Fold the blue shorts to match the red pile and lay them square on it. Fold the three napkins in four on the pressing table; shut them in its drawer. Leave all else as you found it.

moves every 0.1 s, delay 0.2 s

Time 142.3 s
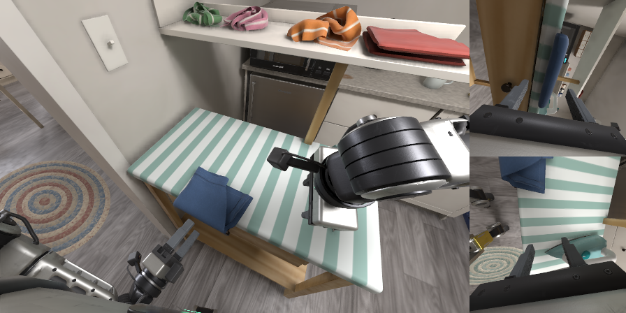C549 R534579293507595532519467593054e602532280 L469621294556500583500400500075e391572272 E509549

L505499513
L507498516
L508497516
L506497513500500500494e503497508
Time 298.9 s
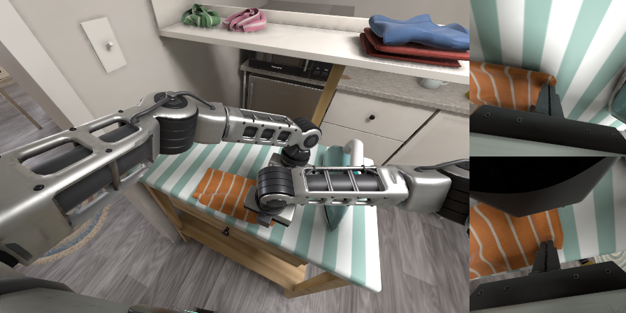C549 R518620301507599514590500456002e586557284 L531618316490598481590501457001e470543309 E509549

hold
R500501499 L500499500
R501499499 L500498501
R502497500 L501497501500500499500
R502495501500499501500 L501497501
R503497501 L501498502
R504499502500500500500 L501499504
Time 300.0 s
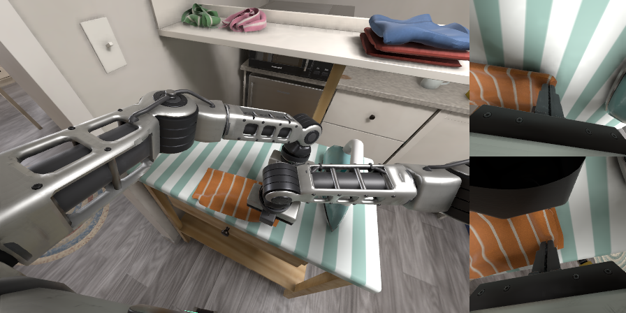C549 R520619301506599514590501457002e588556283 L531617318491598480590500457001e470543309 E509549

R504500506 L503501504
R502501504 L502501504
R501501502 L501501502
hold
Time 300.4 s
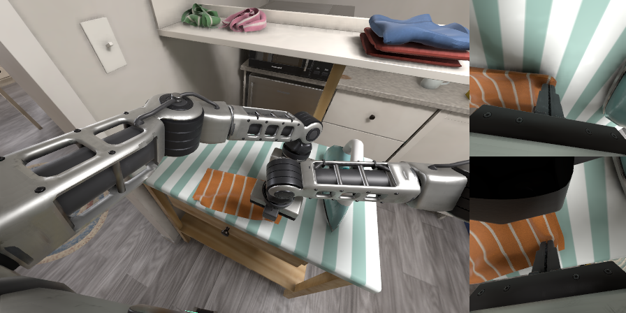C549 R522619304506599514590501457002e589555283 L533617320491598480590500457001e473543308 E509549

hold
hold
R502499499500500500517
R504498498500500500530
R505496497
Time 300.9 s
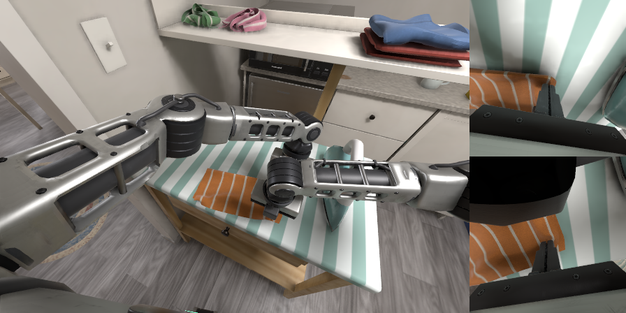C549 R523619304506599514590501457002e590555283 L533617321491598480590500457001e473544307 E509549

R505494497500500499500 L500499500
R503495498
R501497499500501500506
R503494498 L500498499
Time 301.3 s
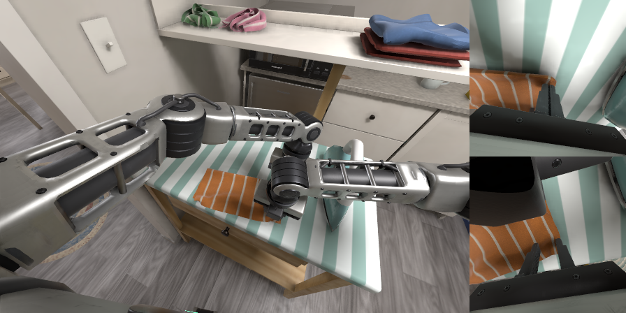C549 R525617303506599514590500457032e591554282 L533617321491598481590500457001e473543308 E509549

R504489497500500500504 L499496499
R504488497502500499500 L499494499
R504490497504500498503 L498493498
R505492497505500497500 L498490498e496491504
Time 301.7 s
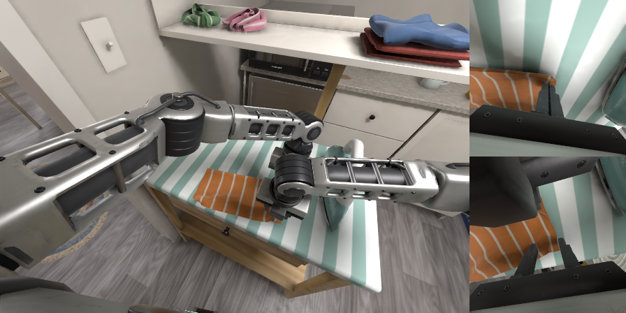C549 R526614302506599514590500456042e593553281 L533616320491598481590500457001e472543308 E509549

R504493497505500497503 L498487498e495490504
R504495497505500497500 L497485497e496490505
R503496497505500498500 L497485498
R502497497504500498500 L497488498
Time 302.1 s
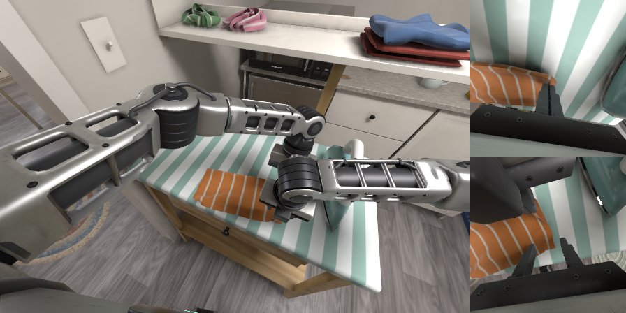C549 R528610301510597521590500456048e594551281 L532612319491598481590500457001e470540310 E509549

L498491498
R500500499501500499500 L499496499
hold
L500500500
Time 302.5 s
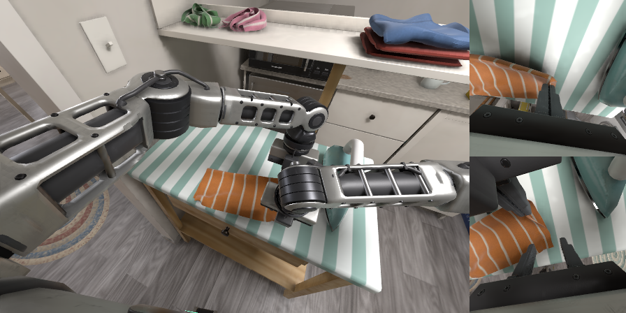C549 R529609300513596526590500456048e594551282 L531606318491598481590500457001e468536311 E509549

hold
hold
R500501501499498502500e504495499 L500500501499499501500
R500502502497495503496 L500500501497499501500
R501504503496493504500 L501500500496498501500
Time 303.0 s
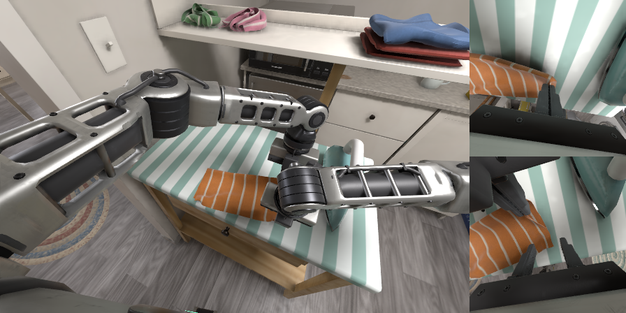C549 R529609300513596526590500457048e593551282 L531606319491598480590500457001e468536311 E509549

R500506504495492505494 L501500500495496502500
R499508503494491506500 L500500500495496503500
R499509503494491506500 L500500499495496502500
R500510502496494504500 L500501500497497501500
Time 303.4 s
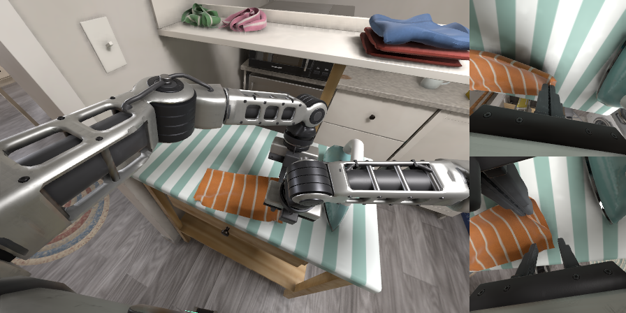C549 R529611301504598521594503467040e597549280 L531606319489596473592500461001e470537310 E509549

R501510502 L500502500
R501511502 L500503500
R501511501 L500503500
R500509500 L500503500
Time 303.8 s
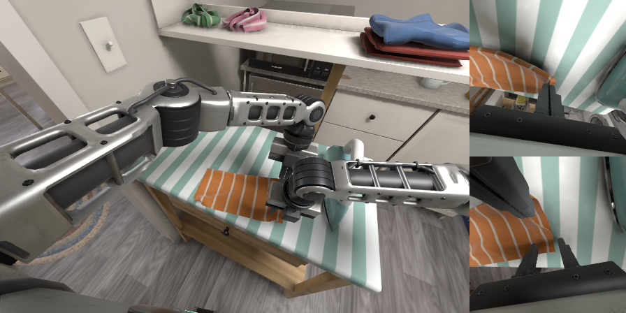C549 R529616302498599516596507473040e600550277 L531607319488595470593500464001e472539309 E509549

R500506500
L499501500
hold
L500500500
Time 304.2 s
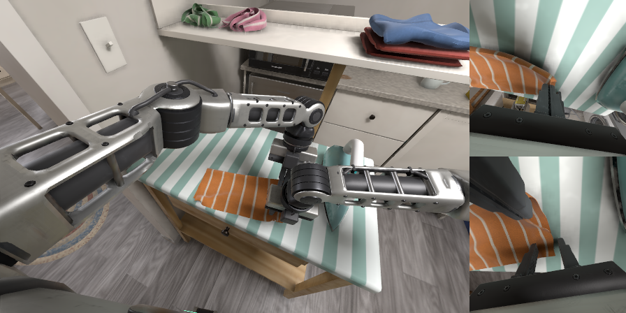C549 R529619302498599516596507473040e599552276 L531608319488595470593500464001e472539309 E509549

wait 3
R500501501
R500503501500500499500
R500504500
R500503500
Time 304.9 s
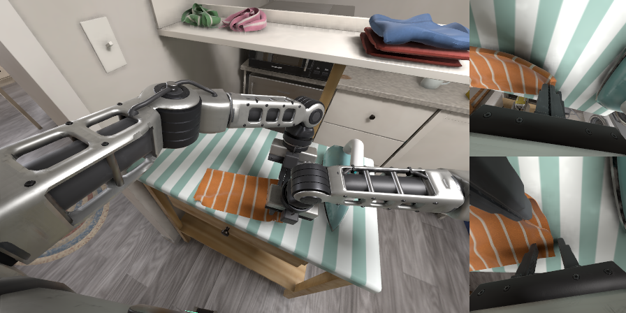C549 R529619303498599516596506473040e599552276 L531608319488595470593500464001e472539309 E509549

R500503500
R500503500
R499503501500500500495
hold
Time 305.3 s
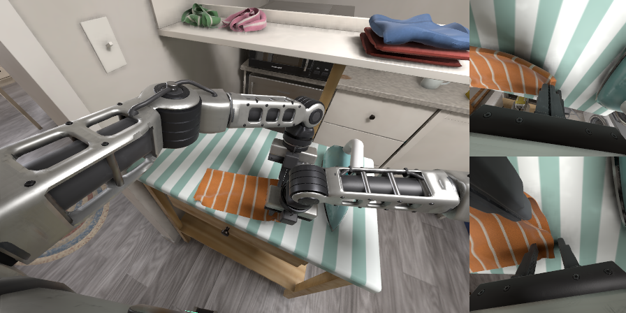C549 R529620303499599516596506473040e599553277 L531608319488595470593500464001e472539309 E509549

R496503501500500501494
R495502502
R495502501500500501492
R495502501
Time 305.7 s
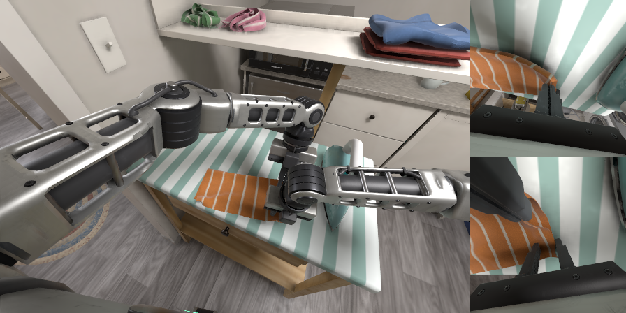C549 R529620303500599516596505473031e598553277 L531608319488595470593500464001e472539309 E509549

R496502501500500501496
R497502501
R498502500500500500494
R497502500
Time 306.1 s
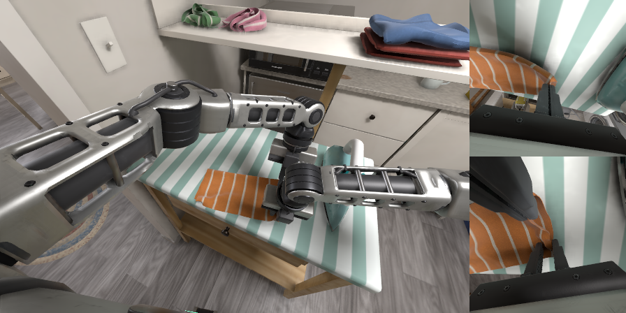C549 R527620303499599516596506473019e597553278 L531608319488595470593500464001e472539309 E509549

R497502500500500500496
R497503501
R497503501500500500495
R497502500
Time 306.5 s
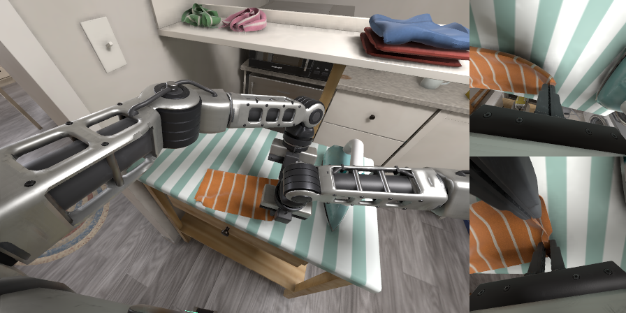C549 R526620304499599516596506473011e596554278 L531608319488595470593500464001e472539309 E509549

R498502500500500500495
R497503500500500500495
hold
R499503500
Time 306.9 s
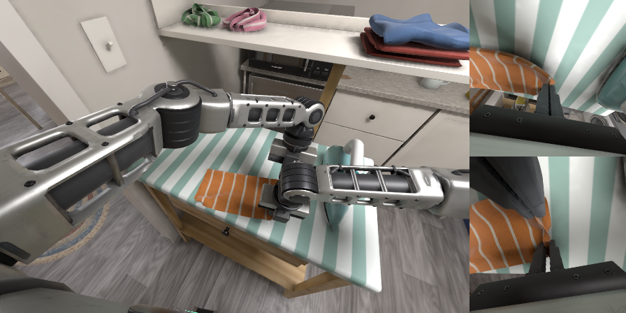C549 R525620304499599516596506473009e595554279 L531608319488595470593500464001e472539309 E509549

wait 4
R499500500 L499500501
R498497500 L498500501
R496493501501500499500 L497499502501499500500
R496489501 L497498502
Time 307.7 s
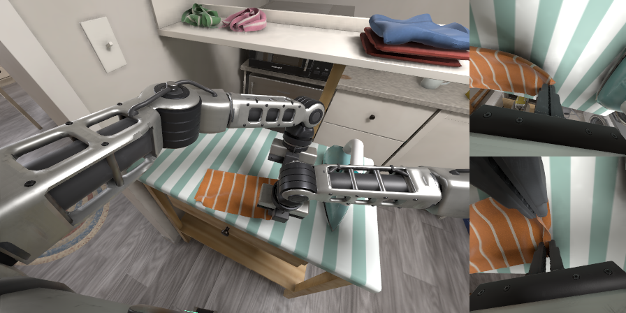C549 R525620304499599516596505473008e595554279 L531608319488595470593500464001e472539309 E509549

R495486501501500499500 L496499502501499500500
R495486502501501499500 L495499502501498500500
R495487502502501499500 L495499503
R496488501502500498500 L496499503501499499500
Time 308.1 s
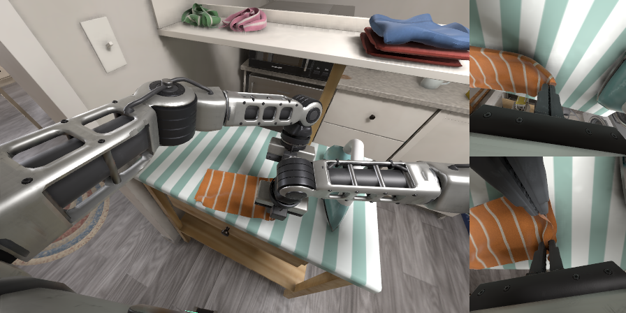C549 R523616304500598517596505473008e593553281 L529607319489595471594500465001e470539310 E509549

R497490501
R498493501 L498499501500499500500
hold
hold
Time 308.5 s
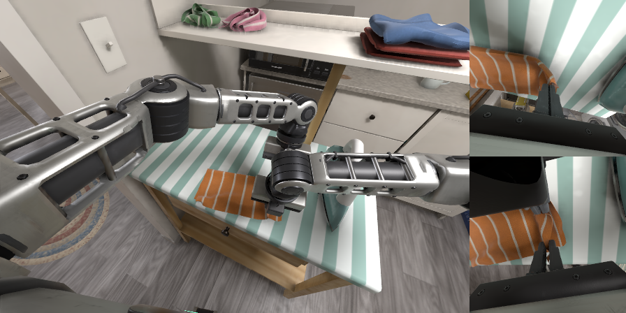C549 R521611305502598520596503473008e591551283 L528607321490595472594500467001e467538311 E509549

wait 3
R500502500 L500501500
R501504500499500500500 L501501500
R502506500498500500500 L502502499
R503507500497500500500 L502502499
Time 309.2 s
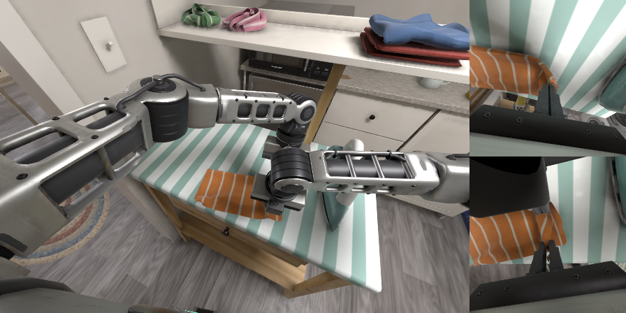C549 R521610305502598520596503473008e591551284 L527607321490595472594500467001e467538311 E509549

R504507499497500500500 L502503499501499500500
R505506498497501501500 L502503499
R506505498497501501500 L503503498
R507504498497500500513 L503503499
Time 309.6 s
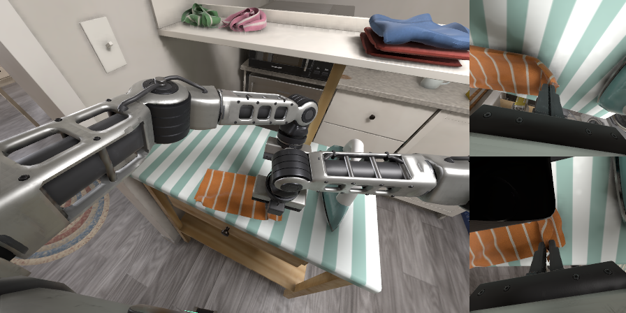C549 R522613305502599516596502473008e591552283 L528607320490596472595500467001e468539311 E509549

R507504498 L503504499
R507503498500500500515 L503504499
R508502497 L502502499500500499500
R509502497500500500505e507495496 L501501499
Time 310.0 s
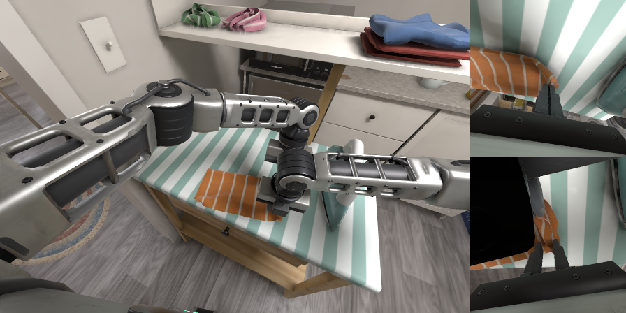C549 R525615304502599512596501472021e594552281 L529609320490596472595500468001e469540310 E509549

R507503499e505496497
R503504500
R501506500 L500501500
R500507500 L500502500
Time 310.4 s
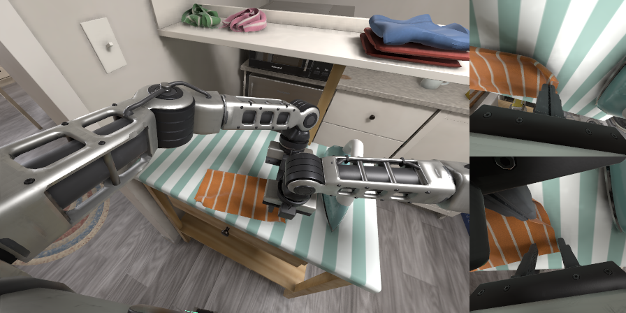C549 R528616303502599512596502472041e597551279 L530610319491596472595500468001e469540310 E509549

R500506500 L500502500
R500505500 L500502500
hold
hold
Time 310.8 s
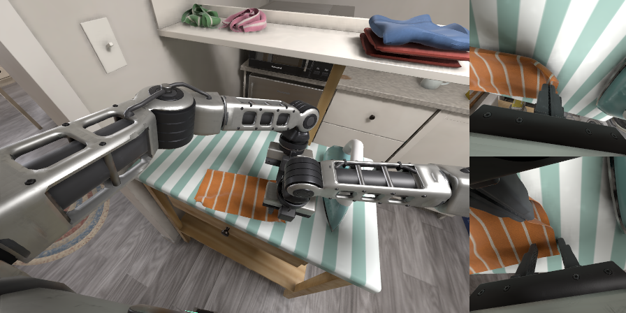C549 R529619303502599512596502472041e597553278 L530611319491596472595500468001e469541310 E509549

hold
R500501500
R500504500500499500500
R500505500
R500504500
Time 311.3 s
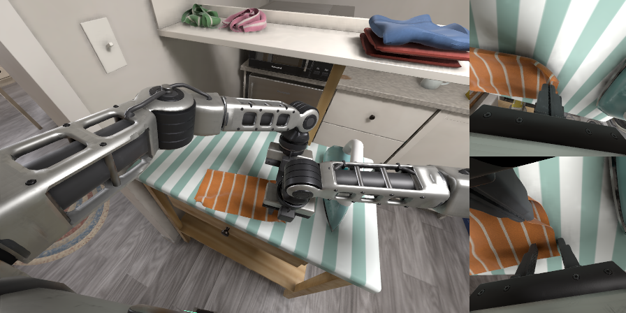C549 R529620303502599512596502472041e597553278 L530611319491596472595500468001e469541310 E509549

R500504500
hold
R500503500499500500495
R499503500
R498503501500500499492
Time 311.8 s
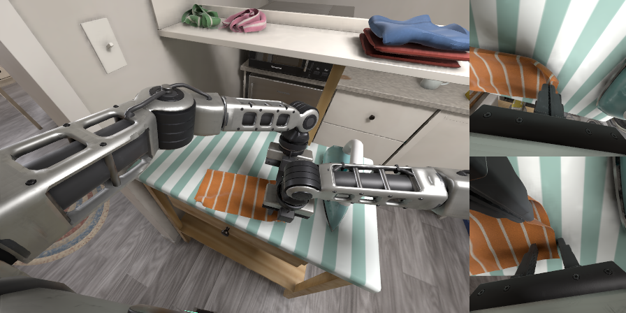C549 R529621303501599513596502473041e596554278 L530611319491596472595500468001e469541310 E509549

R498503501
R498503500500500499493
R498503500
R498503500499500500496
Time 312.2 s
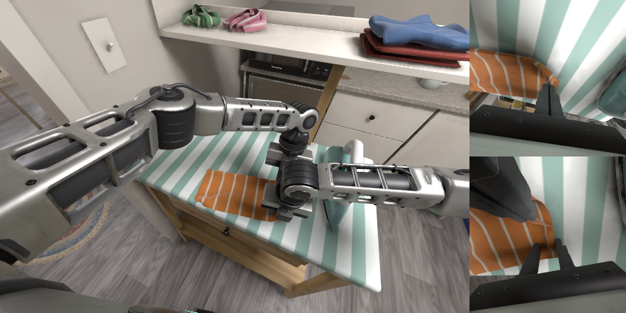C549 R528621304502599512596502473031e596554279 L530611319491596472595500468001e469541310 E509549

R498503501
R498503500500500500495
R497503500
R498503500500500499496
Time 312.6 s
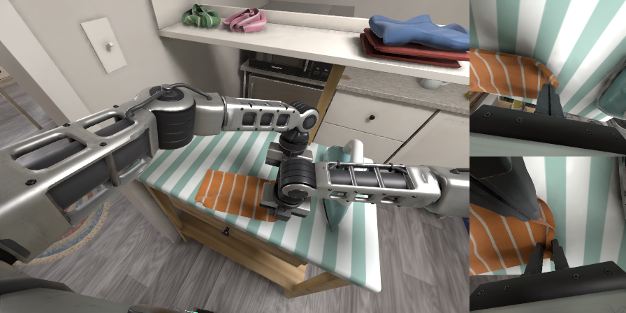C549 R527621304501599512596502473019e595554279 L530611319491596472595500468001e469541310 E509549

R498503501
R497503501499500500494
R497503501500500500494
R498503500500500500495
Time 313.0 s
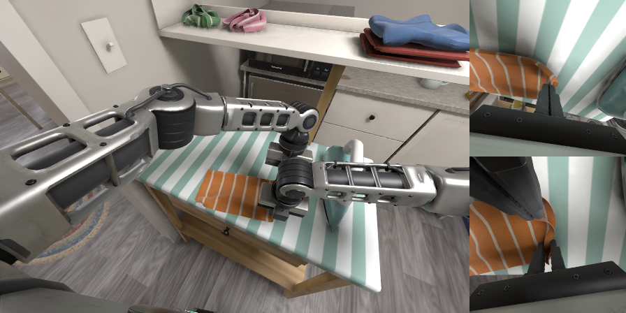C549 R526621304502599512596502473012e594554280 L530611319491596472595500468001e469541310 E509549

R498503500500500500495
hold
hold
hold
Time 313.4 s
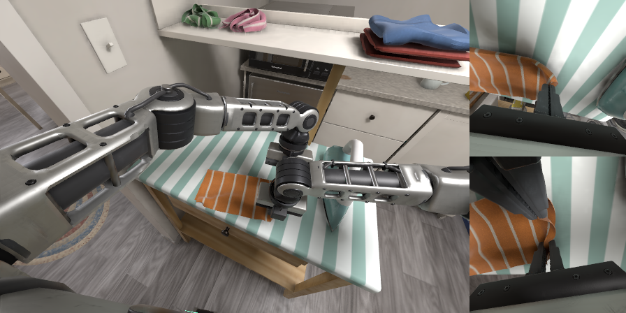C549 R524621304501599512596502473009e593554281 L530611319491596472595500468001e469541310 E509549

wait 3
R499501500 L499499501
R498499500500501499500
R497495501501501499500 L498498502
R496491502502500500500 L497497502
R496489501502500500500 L496496502
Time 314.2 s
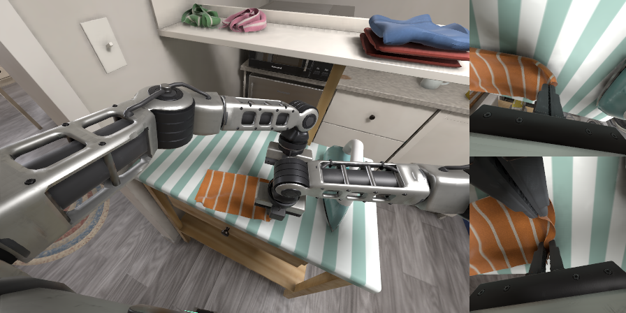C549 R524620304502599512596501473009e592555281 L529611319491596472595500468001e469541310 E509549

R496488501502500500500 L496496502500500501500
R496488501502500500500 L496496503
R496489502502500500500 L496496502
R496489501502500499500 L496496502
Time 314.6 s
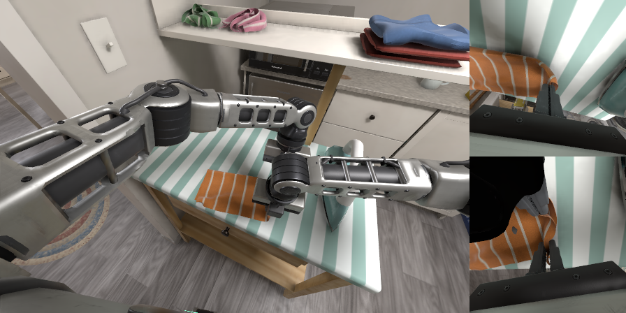C549 R522615305502599516596502473009e591553282 L528609320490596472595500468001e468540311 E509549

R496490501502501499500 L496497502
R497493501502501500500 L497498501
R498495501 L498498501
hold
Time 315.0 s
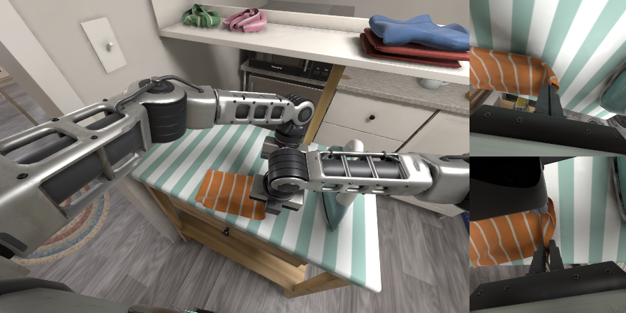C549 R520611305503598519596502472009e590552284 L526607321490596472595500468001e466539311 E509549

hold
R500500500
hold
R500499500 L500500500
R498496501 L499497502
R495492502500499499500 L497493504499498499500e497493503
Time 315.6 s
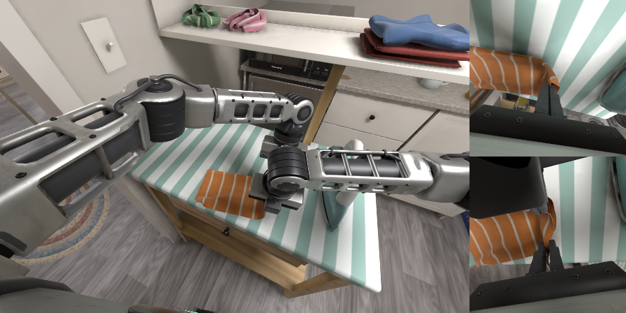C549 R520610305503598519596502472009e590551284 L526607322490596472595500468001e466539312 E509549

R492487502 L494488507499497499500
R490483503500499498500 L491485509500497499500
R488483504500499498500 L488484509500496498500
R485485505500498498500e482489512 L486485509499496498500
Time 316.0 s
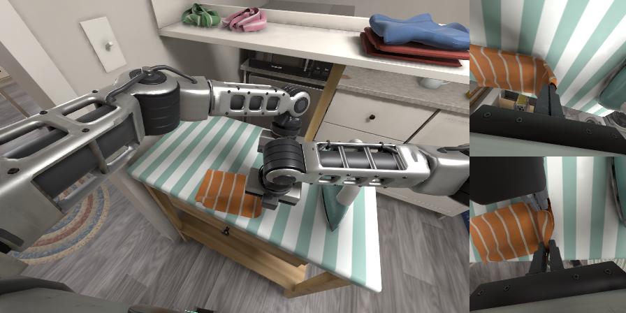C549 R517605306504598519596501473009e587550286 L524603324492595471595499470001e464536313 E509549

R483487505 L484487507499497498500
R482490505 L481489506
R481491505 L479491506499500499500
R480492505500500499500 L478492506499500499500
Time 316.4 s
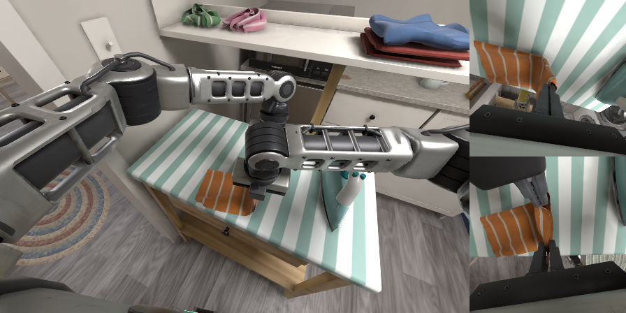C549 R511599308506598519597499475009e580546291 L517597327496595470597496475001e456533315 E509549

R480495505 L477494505
R480497505 L477496505500500499500
R480499506500500500500 L477499506e478496500
R479502506 L477502507499500499500e479497499
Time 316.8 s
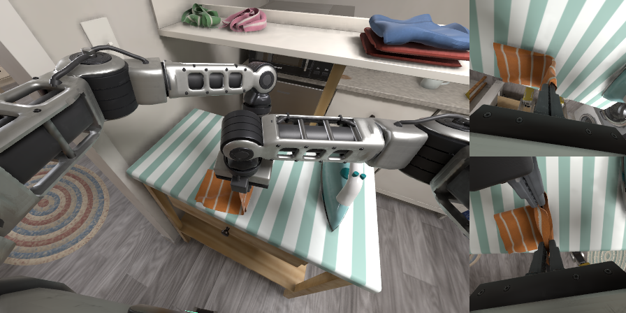C549 R502596311507598519597498475009e571545294 L507593330497595470597495475001e445531316 E509549

R479505505500500500500 L477505506499499499500
R479506505 L477506506
R480507505500500500500 L478508506500500499500
R482508504 L479510505500500498500
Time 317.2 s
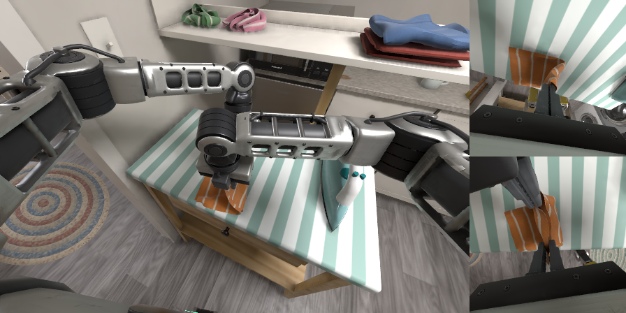C549 R493597313508598519597497474009e562545296 L497595333499595469597493476001e436531316 E509549

R483510504500500500500 L481512505
R483512505 L482513505499500499500
R485514505500500499500 L483516504499500499500
R486516504 L485519504500500498500
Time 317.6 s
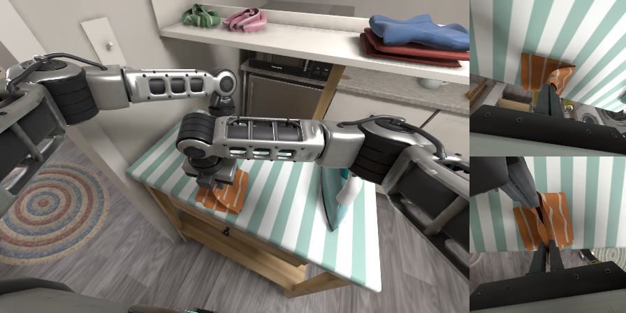C549 R485601315508598518597497474009e553547297 L488599335501595469597491476001e428533315 E509549

R488518503 L487520504e490506496
R490519502e488505498 L488520503500499499500e494506498
R492519502500500500500 L491519503499499498500
R494518502 L492518503
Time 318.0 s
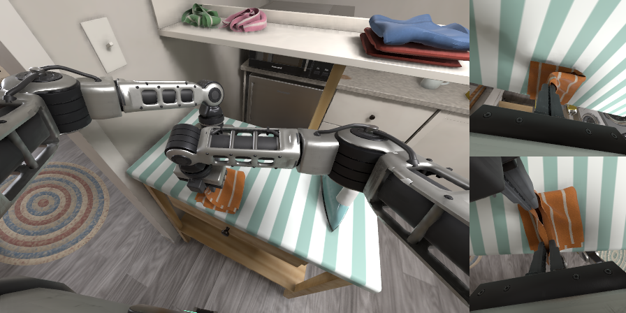C549 R479609317509598518596496474009e546550295 L482607337503595469596488476001e424536313 E509549

R496514501 L494515503500500499500
R498510500 L497510502500500499500
R499505500500500500500 L499505501
hold
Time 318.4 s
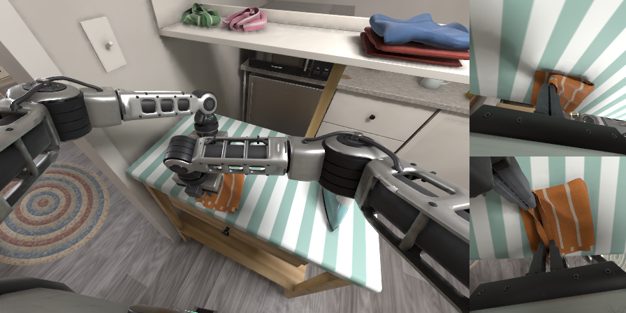C549 R477615318509598518596496474009e542552294 L479614338506594467596486476001e422540313 E509549

R500500500
hold
R500500500500500499510 L500500500500500500514
R498500500 L497500501501499500500
R495500501500500500523 L493500502501499500532
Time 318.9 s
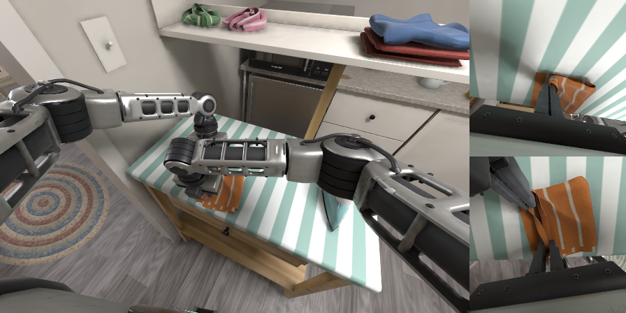C549 R476616318509598518596495474009e541553294 L478615338506594467596486476001e422541312 E509549

R490499502 L488499503
R488499503500500501500 L486498503
R491500502 L491499502
R496500502500500501500 L496500501
